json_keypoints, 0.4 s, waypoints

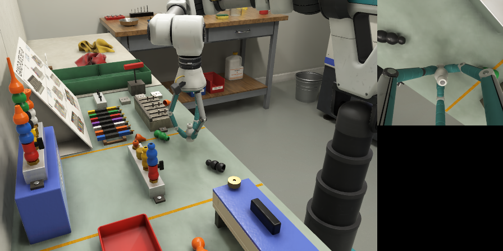R 392 -247 53, 0 0 -100, 8 -100 0, 13, tips 0 -12 198, 13 7 199, -10 7 199. Base. Camera 796 452 510, -44 -77 -47, -87 50 -1
{"arm": {"points": [392.3, -247.1, 172.9, 390.9, -230.9, 52.9, 393.4, -263.6, 52.9], "thumb": [0.0, -11.6, 197.8], "index": [12.5, 7.3, 198.9], "middle": [-10.3, 6.9, 198.9]}, "base": [0.0, 0.0, 0.000]}

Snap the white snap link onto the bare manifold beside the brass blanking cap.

{"arm": {"points": [506.3, -277.4, 214.8, 504.2, -253.5, 94.8, 507.9, -301.5, 94.8], "thumb": [0.0, 12.4, 188.0], "index": [-19.7, -11.5, 182.6], "middle": [22.6, -13.3, 181.5]}}
